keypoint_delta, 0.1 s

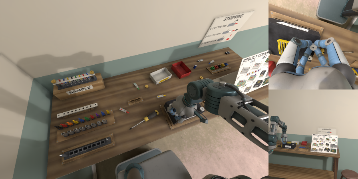R 242 591 207, 0 100 0, -98 0 17, 17, tips 0 -18 157, 19 0 157, 0 18 157, -18 0 157. Base. Head 70 58. Camera 696, 0 85 53, 100 0 0

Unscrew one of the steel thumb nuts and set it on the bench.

R500500500485500515515500486t500524486i465500475m500465475r534500477 B500500500 E500500
